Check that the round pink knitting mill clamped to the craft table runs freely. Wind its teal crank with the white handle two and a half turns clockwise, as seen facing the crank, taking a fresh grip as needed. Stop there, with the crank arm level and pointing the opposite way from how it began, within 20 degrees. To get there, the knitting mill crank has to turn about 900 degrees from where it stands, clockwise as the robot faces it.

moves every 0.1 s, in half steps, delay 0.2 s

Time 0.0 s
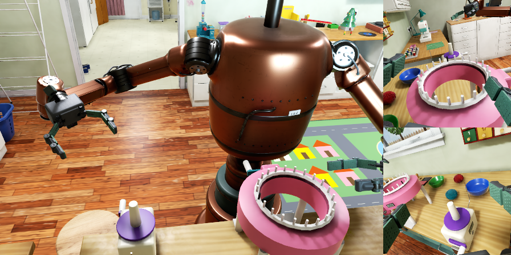C533 R435613408565524428425509435138e430620530 L594616383401514500506541591138e690645459

hold
R500496500 L500496500
R500488500e501498497 L501490502e505484502
R501478502e502492495 L501478502e510468502
R501464502e504484494 L501464502e511452504
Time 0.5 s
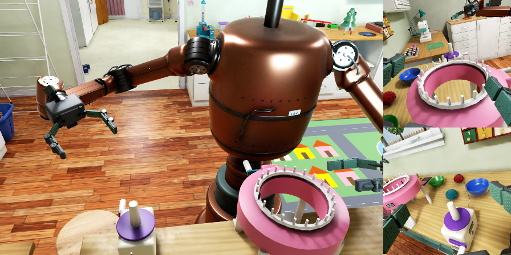C533 R435613408565524428425509435138e430620530 L594616383401514500506541591138e690645459

R501454502e502472495 L501452502e510440502
R501442502e499462494 L500440500e509432500
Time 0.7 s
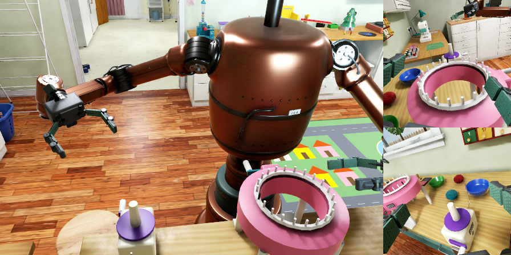C533 R435611408565524428425509435138e430620530 L594615383401514500506541591138e690643459

R500434500e497454495 L500434500e508428498
R500436500e497454495 L500436500e506430499
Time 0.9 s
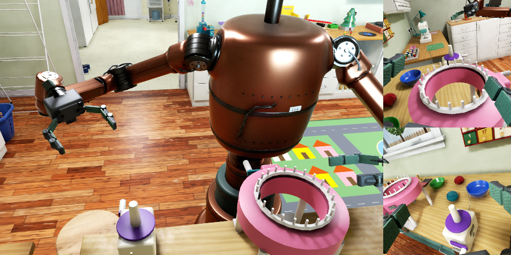C533 R435608408565524428425509435138e430618529 L594612383401514500506541591138e691639459

R500440500e498454496 L501440502e504434503
R500444500e500454496 L500444500e502436504
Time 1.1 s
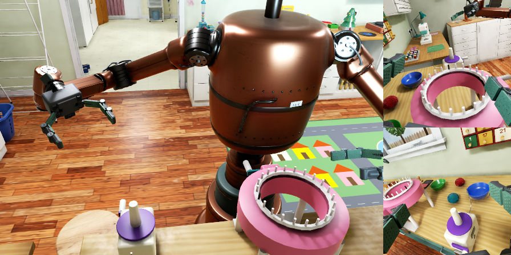C533 R435603408565524428425509435138e430615529 L594606383401514500506541591138e692633459

R500444500e501452497 L500444500e502436504
R500442500e499450498 L502442499e502436504
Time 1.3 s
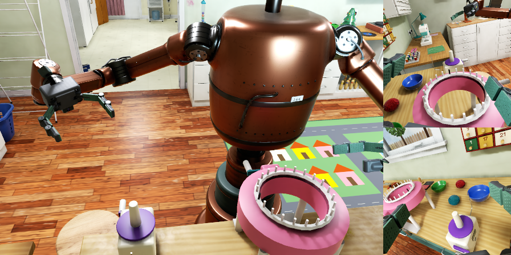C533 R435598408565524428425509435138e430611529 L594601383401514500506541591138e692628459

R500444500e499450498 L502444499e502438504
R501442502e499450498 L502442499e501438502
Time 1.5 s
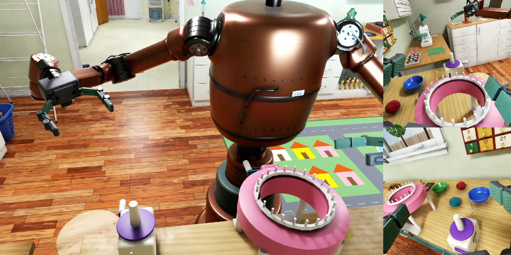C533 R435594408565524428425509435138e430607528 L594597383401514500506541591138e692623459

R503444501e499450498 L500444500e501438502
R503444501e502450499 L500446500e501440502
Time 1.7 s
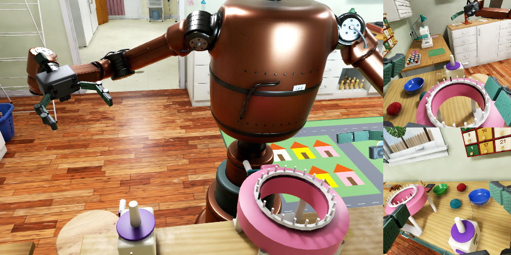C533 R435589408565524428425509435138e430603528 L594592383401514500506541591138e692618459

R502444499e501448497 L501446502e502438504
R500442500e501446497 L500444500e502438504
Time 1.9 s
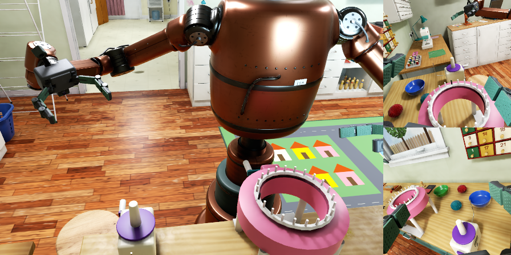C533 R435585408565524428425509435138e430599528 L594588383401514500506541591138e692613459

R500440500e501446497 L500440500e501436502
R500442500e501446497 L500440500e501436502
